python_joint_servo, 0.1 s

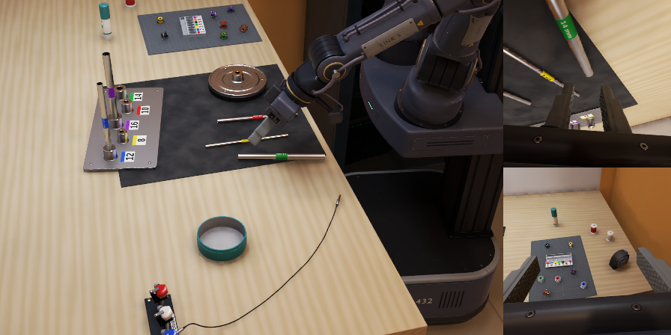R joints 35 -45 17 120 26 35 136, 356 -292 330, 91 -6 -40, -1 -99 12, 110. L joints 65 12 49 111 -24 23 -35, 488 366 63, 59 -6 -81, 38 90 21, 29. Torso joints 370. Camera 599 1550 945, -6 -77 -63, -100 8 0
right.servo_j([0.619, -0.779, 0.292, 2.102, 0.461, 0.603, 2.372])
right.gripper.move(0.110)
left.servo_j([1.141, 0.217, 0.847, 1.942, -0.415, 0.395, -0.615])
left.gripper.move(0.029)
torso.move(0.370)

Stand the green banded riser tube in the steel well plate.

left.servo_j([1.187, 0.176, 0.830, 2.001, -0.283, 0.381, -0.505])
